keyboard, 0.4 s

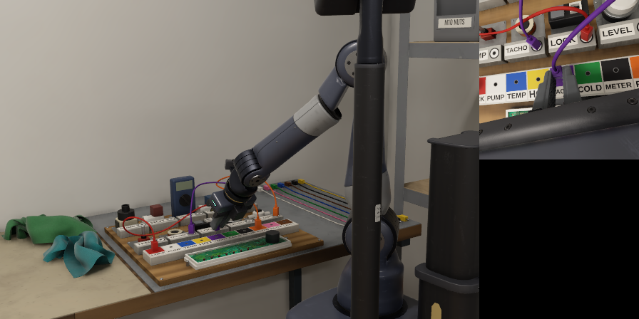R -68 472 1368, -39 76 51, 79 0 61, 13. Base. Camera 547, -1 22 98, 100 3 0

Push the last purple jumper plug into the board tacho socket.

> f12 s1 x13
